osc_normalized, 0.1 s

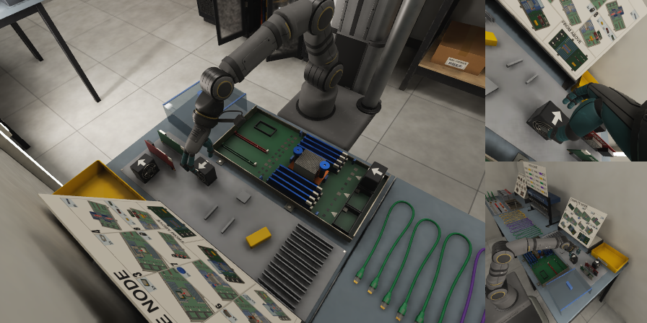R 576 -75 78, 0 0 -100, 100 -6 0, 52, tips 13 7 105, 18 71 105, 3 72 105. Base. Camera 822 309 684, -42 -40 -81, -63 77 -5

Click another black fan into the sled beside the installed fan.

[0.002, 0.001, -0.044, 0.000, 0.000, 0.000, -0.29, 0.000, 0.000, 0.000, 0.000, 0.000, 0.000, 0.000, 0.000, 0.000, 0.000, 0.000, 0.000]
